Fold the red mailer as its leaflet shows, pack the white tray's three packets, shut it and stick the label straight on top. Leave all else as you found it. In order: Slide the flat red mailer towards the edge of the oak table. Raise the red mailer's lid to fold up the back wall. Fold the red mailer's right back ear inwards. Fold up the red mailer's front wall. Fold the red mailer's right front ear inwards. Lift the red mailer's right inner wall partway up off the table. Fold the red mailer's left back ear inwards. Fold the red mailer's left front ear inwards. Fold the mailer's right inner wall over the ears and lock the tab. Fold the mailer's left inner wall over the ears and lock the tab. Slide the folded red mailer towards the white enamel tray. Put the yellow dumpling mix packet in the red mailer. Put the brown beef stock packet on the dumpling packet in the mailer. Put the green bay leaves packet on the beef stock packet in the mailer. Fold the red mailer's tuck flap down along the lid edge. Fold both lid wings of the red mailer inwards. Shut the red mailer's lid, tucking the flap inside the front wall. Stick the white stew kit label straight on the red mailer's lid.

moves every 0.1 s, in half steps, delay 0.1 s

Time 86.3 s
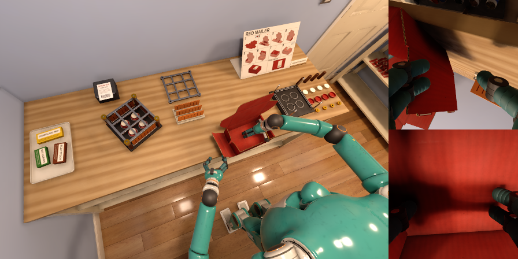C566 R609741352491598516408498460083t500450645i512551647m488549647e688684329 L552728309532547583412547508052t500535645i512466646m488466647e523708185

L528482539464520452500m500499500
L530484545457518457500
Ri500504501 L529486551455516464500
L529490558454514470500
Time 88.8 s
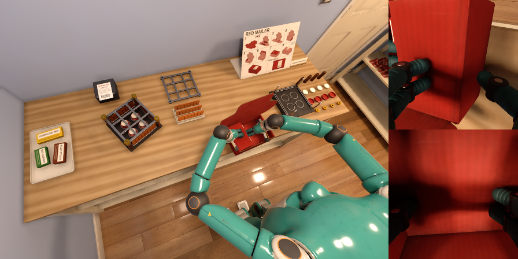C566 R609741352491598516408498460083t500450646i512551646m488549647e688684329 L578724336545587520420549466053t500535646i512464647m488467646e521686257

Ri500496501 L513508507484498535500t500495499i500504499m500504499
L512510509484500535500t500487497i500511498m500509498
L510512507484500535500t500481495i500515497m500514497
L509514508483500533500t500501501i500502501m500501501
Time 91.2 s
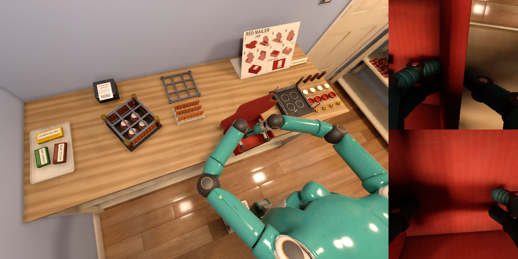C566 R609741352491598515408498460083t500450645i512549646m488549647e688684329 L577738337516598508410518461018t500516643i512480645m488480646e529683268

L499504498507500482500t500483493i500519493
Lt500481492i500520492m500521491
Rt500501500
Ri500494501 Lt500481492i500517493m500518493
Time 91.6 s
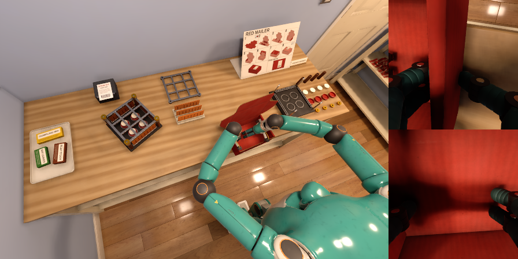C566 R609741352491598516408498460082t500449646i512549646m488549647e688684329 L576738336522597510411525461005t500511641i512489643m488489643e527685265

Lt500481491i500514494
Ri500495502 L507504502496500508500t500480491i500515494m500516494
L507508502489500521500t500479489i500517492m500517492
L507512502483500531500t500478489i500518492m500518491
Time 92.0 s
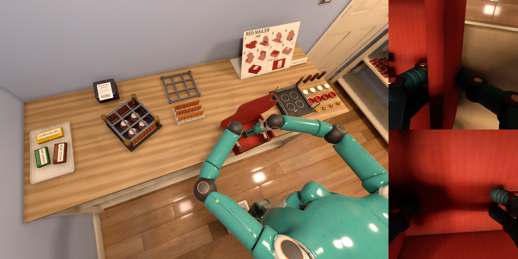C566 R609741352491598516408498460081t500450645i512548647m488549647e688684329 L576738336514599507410516460003t500510642i512490644m488490644e529683268

L506516501483500533500t500480489i500516492m500517492
L503516500488500524500t500490496i500507497m500508497
L502516499t500500499i500499501m500499501
Lt500501500i500497501m500497501
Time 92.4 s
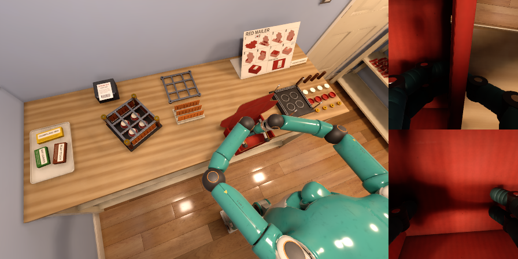C566 R609741352490598516408497460081t500450645i512549647m488549647e688684329 L577738337496600499409496460004t500511643i512490643m488490643e536680275

Lt500502500i500496501m500496501
Ri500496501 Lt500503500i500496500m500496500
Lt500509501i500492501m500492501
Lt500510502i500491502m500491502
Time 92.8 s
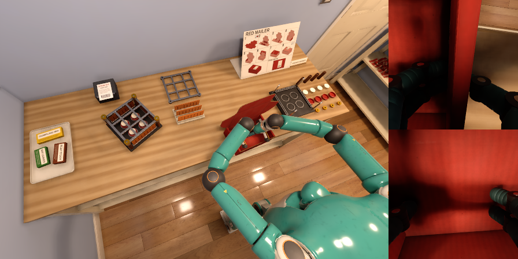C566 R609741352490598515408497460081t500450645i512549647m488549647e688684329 L577740336497600499409496460015t500516643i512484644m488484644e536681275

Lt500508502
Li500495501m500495501
Lt500503501
Ri500496500 L498474501500500497500
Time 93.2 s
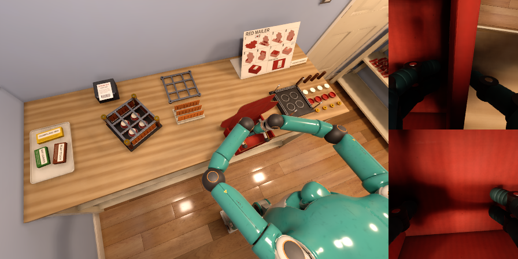C566 R609741352491598515408497460081t500450645i512548647m488549647e688684329 L577740336497600499409497460030t500524645i512477646m488477646e536681275

L498434501502500493500
Ri500497501 L497410500503500490500
Rt500499500 L493412498503500490500
L480444493505500486500
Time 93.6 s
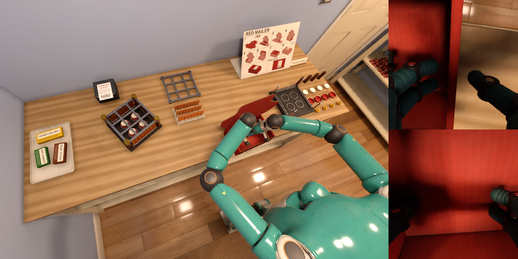C566 R609741352491598516408498460081t500450645i512549646m488549647e688684329 L576725336502600501409502460032t500525645i512476646m488476646e533676274

L466490485508502481500
L470522487506500485500
L486532495502500493500
L500530503
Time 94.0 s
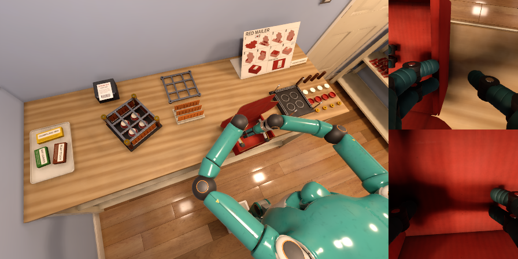C566 R609741352491598516408498460082t500450645i512548646m488549647e688684329 L571723334513599506409514460032t500525645i512476646m488476646e526676267

L500538503i500498501m500498501
L498540501
L494538499i500496503m500496503
Li500496504
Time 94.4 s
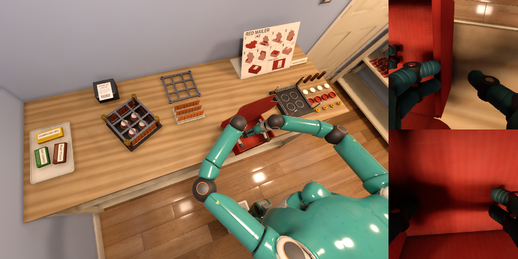C566 R609741352491598516408498461082t500450645i512549646m488549647e688684329 L572723334515599507409517461030t500525645i512478644m488478644e525677266

Li500495504m500495504
Rt500499500i500498501m500502500 Li500495505m500494504
R478504504512492499500t500494500i500503502m500506500 L496510501496498505500i500494505m500494504
R442490509528480507500i500504502m500505500 L496472501498498504500t500503500i500491505m500491504e496476505
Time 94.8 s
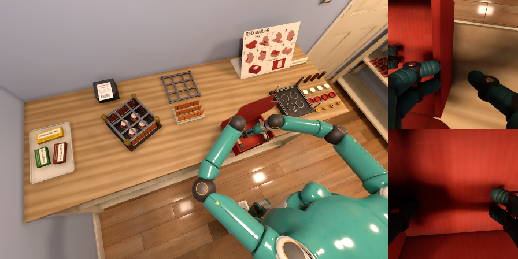C566 R609741352490598516408498460083t500449645i512548646m488550647e688684329 L572723334516598507410517461031t500525645i512477645m488478645e525677266

R434486523529482508500t500496500i500509502 L484436499501492504500t500511500i500482503m500482502
R454486532516490505500t500499500i500509500 L459410496504480509500t500519500i500480499m500481499
R474490538i500504499 L432416489504462515500t500524500i500478497m500479498
R481500545502502499500i500501499 L407428488503448520500t500520500i500484498m500484498
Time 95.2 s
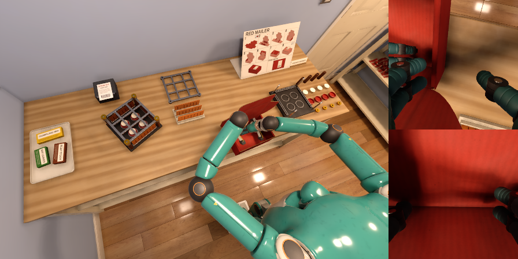C566 R597739358483594529413499450093t500444645i512554648m488554647e682683329 L565709333510599510414514451063t500539646i512459648m488459648e522670265

R479504551502504499500 L392434490503442523500m500490499
R478504554500504500500i500499499 L387436491503440523500e481430475
R480502553500506500500 L389436489503440523500e485420477
R480502553501506502500 L392434490503440523500e494426482
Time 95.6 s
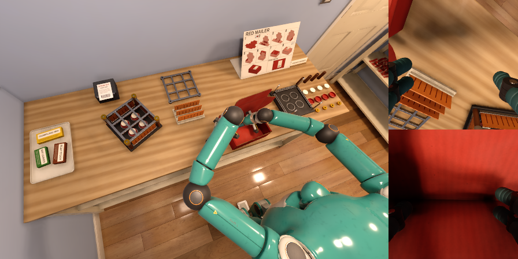C566 R593738369484594530412500453092t500444646i512554647m488554647e674681328 L540693331487598513442503419091t500555646i512446647m488446647e517657259

R478506554500504500500 L392438490503440523500e502432489
R478502554500504500500t500502500i500498500m500498500 L388436492504438525500e509430496
R492494516499498498500t500505500i500495500m500495500 L388438492504438525500e515440503
R513480467498488494500t500507500i500493500m500493500 L390438491503442523500e521446511
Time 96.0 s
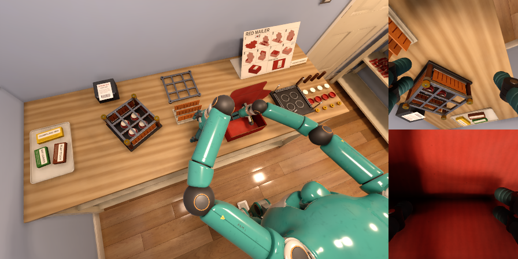C566 R588738379485594530411500454089t500446646i512552647m488552647e661676324 L512676329463593502491499400092t500555646i512446647m488446647e517638256

R522476456503466490500t500511500i500489500m500489500 L425454494501460517500e518464511
R514482469507444487500t500509500i500495500m500495500 L473482498502484509500
R507488482508430484500i500495500m500495500 L496502501500498503500
R502486489511424484500t500503500i500493500m500493500 L498504501
